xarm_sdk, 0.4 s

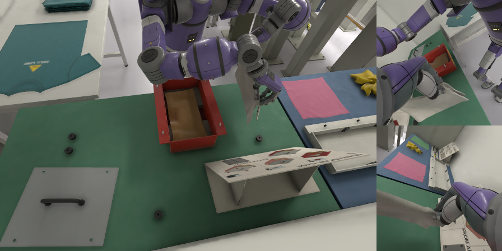R 563 31 218, 2 1 -100, 60 80 2, 1, tips 16 31 124, 21 46 124, 5 47 124, -13 47 122. L 347 95 218, -1 -1 -100, 11 99 -1, 0, tips 16 -32 124, 21 -47 125, 4 -47 126, -13 -47 122. Base. Camera 849 -423 731, -48 25 -84, 43 90 2
right.set_servo_cartesian([563.3, 31.4, 217.7, 178.8, 0.2, 143.2])
right.set_gripper_position(5)
right.move_thumb(15.8, 30.7, 124.1)
right.move_index(20.9, 45.7, 124.1)
right.move_middle(4.9, 46.7, 124.3)
right.move_ring(-13.0, 47.4, 121.8)
left.set_servo_cartesian([347.2, 95.0, 218.2, -179.2, -0.3, 173.6])
left.set_gripper_position(2)
left.move_thumb(15.8, -32.2, 123.5)
left.move_index(21.0, -47.5, 124.7)
left.move_middle(4.4, -47.3, 125.6)
left.move_ring(-12.9, -46.6, 121.9)
base.move(0.0, 0.0, 0.0)

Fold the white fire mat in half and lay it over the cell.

right.set_servo_cartesian([553.4, -39.1, 270.6, 179.1, 0.0, 144.2])
right.set_gripper_position(0)
right.move_thumb(20.5, 74.3, 101.6)
right.move_index(17.5, 22.0, 110.8)
right.move_middle(5.0, 35.2, 117.8)
right.move_ring(-13.0, 47.3, 121.7)
left.set_servo_cartesian([337.3, 20.5, 271.6, -178.9, -0.2, 174.7])
left.set_gripper_position(0)
left.move_thumb(20.8, -73.2, 102.2)
left.move_index(18.0, -22.5, 110.0)
left.move_middle(5.3, -33.6, 117.4)
left.move_ring(-12.9, -46.5, 121.8)
